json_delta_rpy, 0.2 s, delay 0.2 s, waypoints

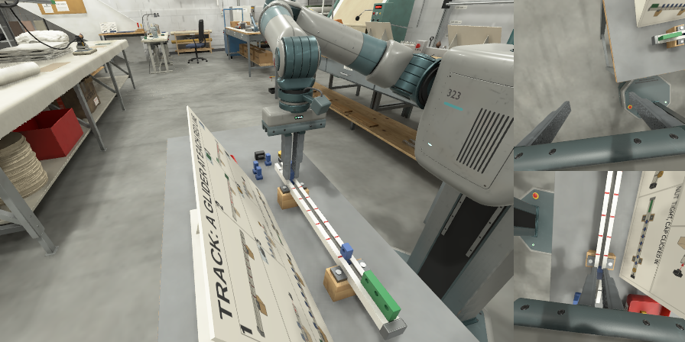R 501 -85 82, 0 -1 -100, 100 5 0, 11. L 348 493 239, 0 0 -100, 0 -100 0, 128. Base. Camera 686 381 416, -18 -82 -55, -97 23 -3

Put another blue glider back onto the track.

{"right": {"position": {"x": -3.9, "y": 114.0, "z": 0.0}, "rotation": {"roll": 0.6, "pitch": -0.3, "yaw": 0.1}, "grip": 0.00}, "left": {"position": {"x": -0.5, "y": -0.3, "z": 0.3}, "rotation": {"roll": 0.0, "pitch": -0.1, "yaw": 0.0}}, "base": {"forward": 0.3, "left": -0.3, "turn_left": 0.0}}
